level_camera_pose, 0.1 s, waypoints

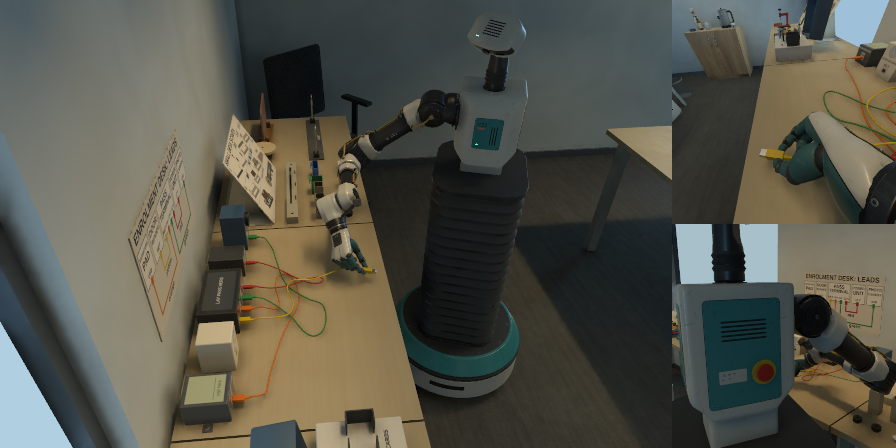R 71 1003 1184, 62 77 -16, -27 1 -96, 3, tips 15 34 124, 16 60 125, 7 45 63, -10 43 56, -22 42 51. Base. Camera 1048, -1 58 82, 100 1 0
R518751546562577484473501404003t500500500i500500500m500500500r500500500l500500500 B500500500

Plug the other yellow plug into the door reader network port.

R517750547558577474458501409000t501508498i501493498r500499500
